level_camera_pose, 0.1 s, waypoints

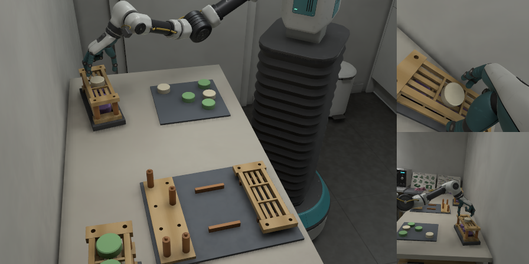R -344 749 1337, -1 100 -1, -93 -2 -36, 77, tips 15 4 124, 23 101 126, 7 90 126, -10 41 63, -21 40 56. Base. Camera 912, 1 61 79, 100 -1 0
R414687584499600499407498464077t500500500i500500500m500500500r500500500l500500500 B500500500

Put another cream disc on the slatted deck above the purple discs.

R434692594500600499405499470072i500489500m500501500r500500502l500500502
